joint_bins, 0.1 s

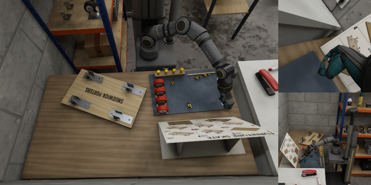R joints -70 47 -44 69 24 40 13, 515 393 37, 0 0 -100, 94 33 0, 4, tips 14 26 91, 15 49 91, 6 37 57. Torso joints 410. Base. Camera 842 -33 890, -44 -4 -90, 1 100 -5

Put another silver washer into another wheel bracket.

133 113 130 141 128 126 116 0 128 128 128 128 128 128 128 128 128 128 128 128 128
